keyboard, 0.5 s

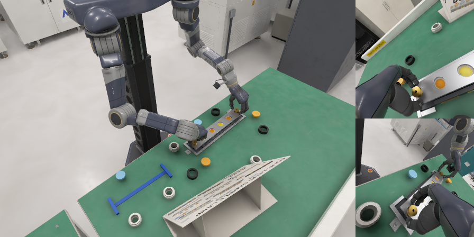R 51 857 673, 1 100 0, 47 0 88, 35, tips 15 22 124, 23 71 126, 7 72 125, -10 40 66, -22 39 59. L 287 858 883, 0 100 0, -74 0 67, 34, tips 15 -22 124, 23 -72 125, 6 -72 125, -10 -40 66, -22 -39 59. Base. Camera 906, -2 72 69, 100 3 0

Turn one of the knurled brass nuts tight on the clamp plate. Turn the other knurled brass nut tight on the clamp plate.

R> d1 f1 q39 x1 L> d1 s1 q40 x1
